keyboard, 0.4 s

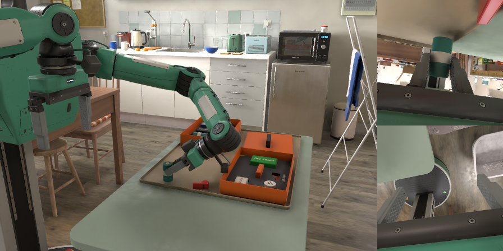R -244 220 625, 0 100 0, -38 0 -93, 110. L -57 455 950, -79 58 17, -21 0 -98, 31. Base. Camera 510, 0 31 95, 100 0 0

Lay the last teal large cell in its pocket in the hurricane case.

L> d8 r48 w38 k3 e1 l14 x4
